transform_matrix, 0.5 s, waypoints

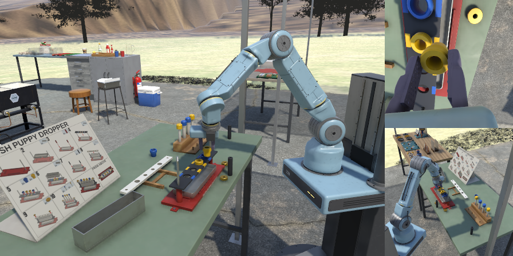R 543 0 153, -8 -25 -96, -96 28 0, 33. Camera 799 1012 596, -17 -93 -33, -98 19 -2
matrix: -0.267 -0.961 -0.078 0.543 -0.926 0.278 -0.254 0.000 0.266 0.005 -0.964 0.153; gripper: 0.033

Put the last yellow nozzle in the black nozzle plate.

matrix: -0.093 -0.995 -0.028 0.602 -0.960 0.097 -0.261 0.036 0.263 0.003 -0.965 0.128; gripper: 0.023
